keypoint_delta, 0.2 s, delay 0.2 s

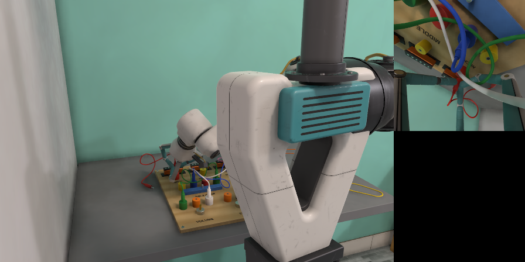R -87 482 1008, -27 76 59, -91 0 -42, 5, tips 0 -12 164, 3 6 165, -6 5 166. Base. Camera 516, 0 31 95, 100 1 0

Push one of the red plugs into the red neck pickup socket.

R501507501495501496503501500t500513493i490489490m515490490
